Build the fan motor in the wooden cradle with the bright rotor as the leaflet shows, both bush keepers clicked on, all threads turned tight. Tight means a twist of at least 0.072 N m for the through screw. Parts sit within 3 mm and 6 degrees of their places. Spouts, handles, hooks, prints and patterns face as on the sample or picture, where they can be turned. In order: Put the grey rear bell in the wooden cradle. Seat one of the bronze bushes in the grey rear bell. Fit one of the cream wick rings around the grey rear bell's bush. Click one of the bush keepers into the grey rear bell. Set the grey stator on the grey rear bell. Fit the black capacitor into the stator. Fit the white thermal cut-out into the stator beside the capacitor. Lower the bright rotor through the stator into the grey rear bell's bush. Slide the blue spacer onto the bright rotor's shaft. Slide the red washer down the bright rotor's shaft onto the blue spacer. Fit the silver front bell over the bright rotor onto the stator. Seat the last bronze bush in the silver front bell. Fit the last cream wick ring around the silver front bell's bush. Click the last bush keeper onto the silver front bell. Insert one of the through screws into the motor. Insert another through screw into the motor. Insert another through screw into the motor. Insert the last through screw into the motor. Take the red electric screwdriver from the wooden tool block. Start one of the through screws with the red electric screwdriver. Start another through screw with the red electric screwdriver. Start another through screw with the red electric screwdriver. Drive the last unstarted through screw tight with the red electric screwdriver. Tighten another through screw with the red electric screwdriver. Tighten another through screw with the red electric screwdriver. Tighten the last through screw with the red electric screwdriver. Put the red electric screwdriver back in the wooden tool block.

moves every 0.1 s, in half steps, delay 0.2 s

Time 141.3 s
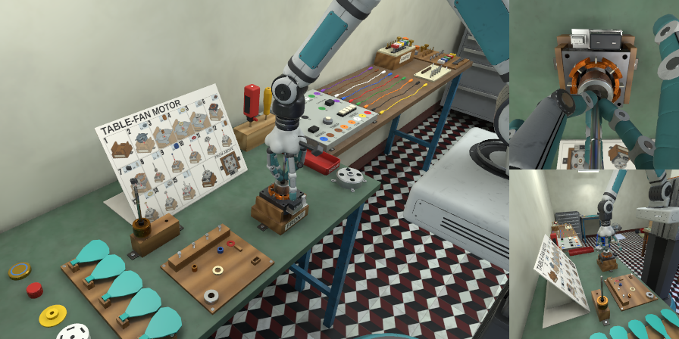C535 R524654470502600499401502513001t500492647i589471645m507507647r495506647l411471645e574508441

R504500498t502523484m479478477
R503504499t502523484
R503504499t502523484r518487485
Rt502523484
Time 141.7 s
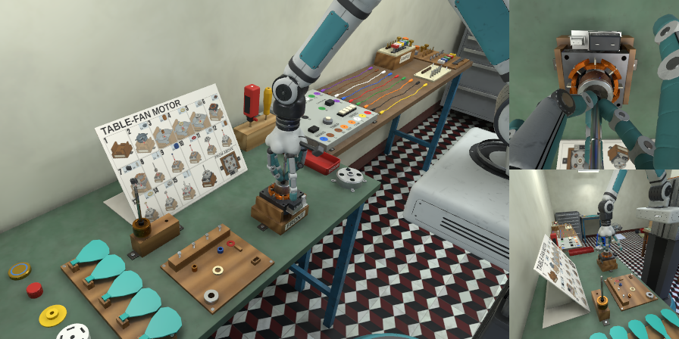C535 R524654470502600500401502513001t500492647i589471645m506507647r495506647l411471645e575508441

Rt502523484m479478476
Rt502523484
Rt502523484
R503496499t502523484
R503492499t502523484
R502492501t502523484
R499494502t502523484m479477476
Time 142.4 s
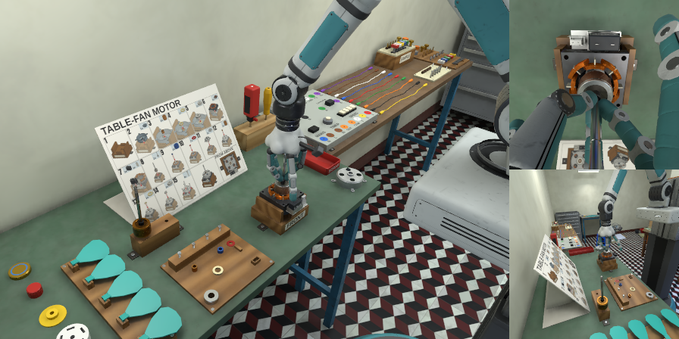C535 R524654470502600500401502513001t500492647i589471645m506507647r495506647l411471645e574508441

R499500502t502523485
R502506501t502523485
Rt502523484
Rt502523484r518487486
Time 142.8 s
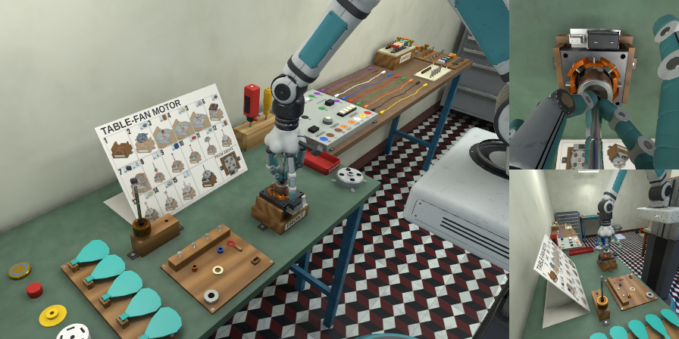C535 R524654470502600500401502513001t500492647i589471645m506507647r495506647l411471645e574508441

R503502499t502523484
Rt502523484
Rt502523484m479477475
R503498499t502523484
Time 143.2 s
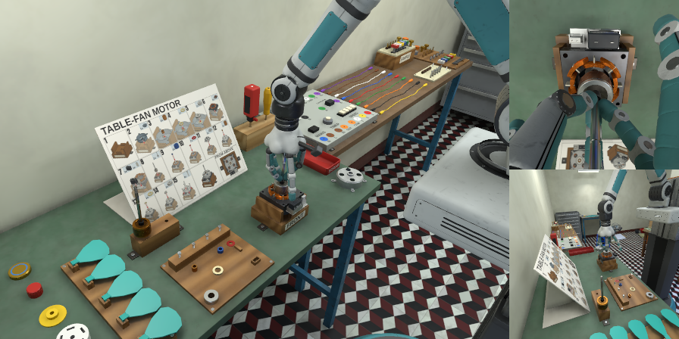C535 R524654470502600500401502513001t500492647i589471645m506507647r495506647l411471645e574508441

R504492500t502523484
R503492502t502523484
R502494504t502523484
R501500503t502523484
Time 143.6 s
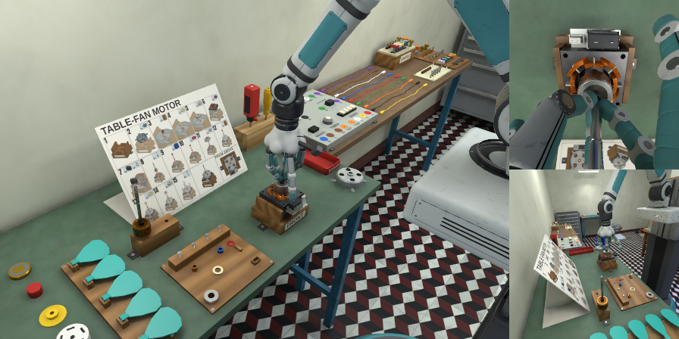C535 R524654470502600500401502513001t500492647i589471645m506507647r495506647l411471645e574508441

R502504501t502523484r518487486
R503504499t502523484m478477475
Rt502523484
Rt502523484r518488486
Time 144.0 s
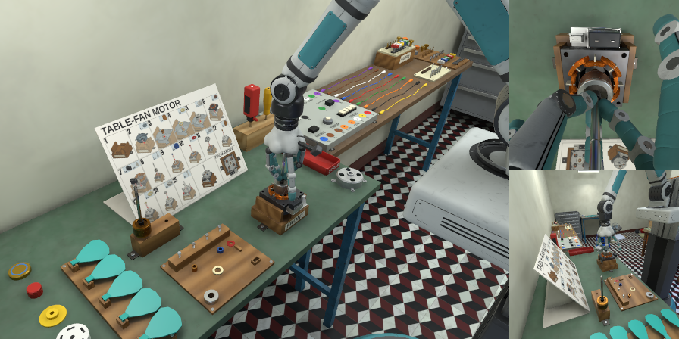C535 R524654471502600499401502513001t500492647i589471645m506507647r495506647l411471645e574509441

Rt502523484
Rt502523484
R502498501t502523484
R504492500t502523484
R507492500t502523484m478477474
R511494497t502523484
R510500499t502523484
R505504499t502523484
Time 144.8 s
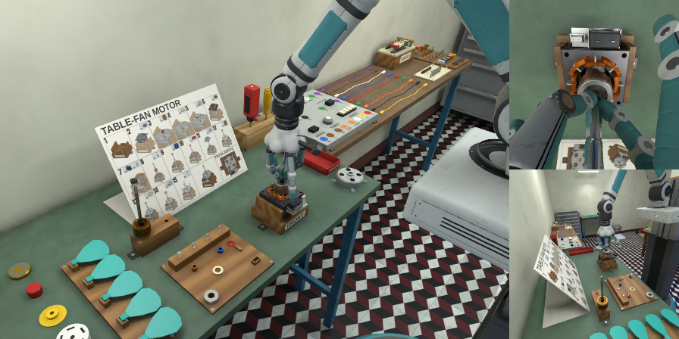C535 R524654471502600499401502513001t500492647i589471645m506508647r495506647l411471645e575508441

R503504499t502523484m478476474
Rt502523484
Rt502523484
Rt502523484
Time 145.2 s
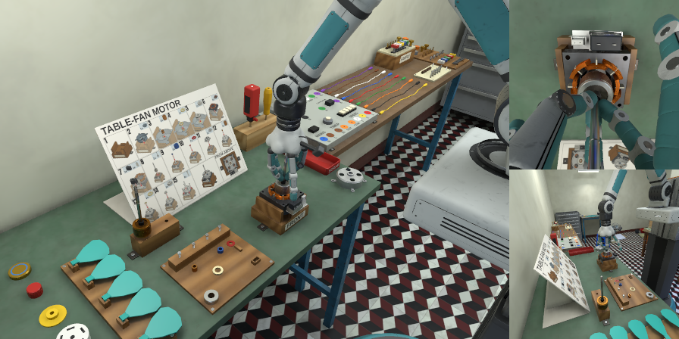C535 R525654470502600500401502513001t500492647i589471645m506508647r495506647l411471645e575508441

Rt502523484
R504498500t502523484r518488487
R503492499t502523484
R500492496t502523484
R497494493t502522484r518488486
R498500496t502523484
